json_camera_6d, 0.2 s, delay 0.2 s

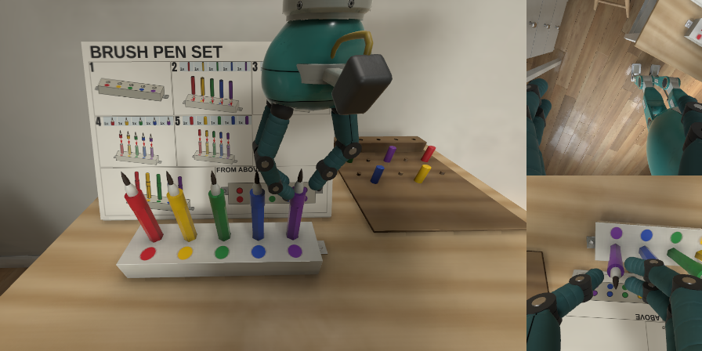R 44 6 226, 0 81 59, -99 9 -11, 21, tips 0 -19 146, 12 18 147, -12 18 147. L -410 -86 -121, 0 80 60, 91 -25 33, 126, tips 0 75 145, 12 -74 147, -12 -74 147. Base. Head -24 37. Camera 277, 0 -80 -60
{"right": {"position": [0.044, 0.006, 0.226], "rotation": [0.143, 0.582, -0.800, -0.990, 0.088, -0.113], "gripper": 0.021, "thumb": [0.000, -0.019, 0.146], "index": [0.012, 0.018, 0.147], "middle": [-0.012, 0.018, 0.147]}, "left": {"position": [-0.410, -0.086, -0.121], "rotation": [-0.412, -0.545, 0.730, 0.911, -0.251, 0.327], "gripper": 0.126, "thumb": [0.000, 0.075, 0.145], "index": [0.012, -0.074, 0.147], "middle": [-0.012, -0.074, 0.147]}, "base": [0.000, 0.000, 0.000], "head": [-0.420, 0.640]}

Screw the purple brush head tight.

{"right": {"position": [0.043, 0.005, 0.228], "rotation": [0.860, 0.297, -0.415, -0.510, 0.517, -0.687], "gripper": 0.021, "thumb": [0.000, -0.019, 0.146], "index": [0.012, 0.018, 0.146], "middle": [-0.012, 0.018, 0.147]}, "left": {"position": [-0.410, -0.086, -0.121], "rotation": [-0.412, -0.545, 0.730, 0.911, -0.251, 0.327], "gripper": 0.126, "thumb": [0.000, 0.075, 0.145], "index": [0.012, -0.074, 0.147], "middle": [-0.012, -0.074, 0.147]}, "base": [0.000, 0.000, 0.000], "head": [-0.419, 0.639]}
